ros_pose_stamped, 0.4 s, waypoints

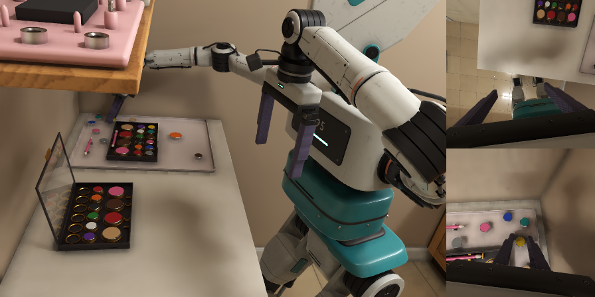R 501 -724 25, 34 -19 -92, -48 -88 0, 36. L 291 64 293, 0 0 -100, 0 -100 0, 128. Base. Camera 713 643 683, -40 -78 -49, -91 40 11
right_pose: {position: {x: 0.5015, y: -0.7238, z: 0.0249}, orientation: {x: 0.949, y: -0.244, z: 0.191, w: 0.050}}
right_gripper: {position: 0.0359}
left_pose: {position: {x: 0.2907, y: 0.0640, z: 0.2933}, orientation: {x: 1.000, y: 0.000, z: 0.000, w: 0.000}}
left_gripper: {position: 0.1280}
base: {forward: 0.0000, left: 0.0000, turn_left: 0.000}

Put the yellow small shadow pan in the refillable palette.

right_pose: {position: {x: 0.5015, y: -0.7238, z: 0.0269}, orientation: {x: 0.949, y: -0.244, z: 0.191, w: 0.050}}
right_gripper: {position: 0.0000}
left_pose: {position: {x: 0.2910, y: 0.0645, z: 0.2931}, orientation: {x: 1.000, y: 0.000, z: 0.000, w: 0.000}}
base: {forward: 0.0000, left: -0.0001, turn_left: 0.000}
